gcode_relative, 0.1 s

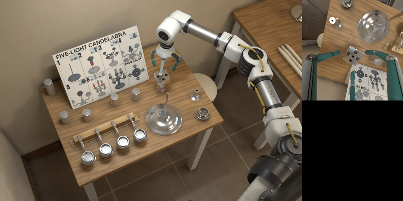R 684 -336 162, 0 0 -100, 50 86 0, 93, tips 0 -53 200, 46 27 199, -46 27 199. Base. Camera 100 443 1552, 32 -39 -86, -73 -69 4

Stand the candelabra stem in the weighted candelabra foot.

G91 G1 X0.0 Y0.3 Z-2.8 A0.0 B0.0 C0.0 S93.7
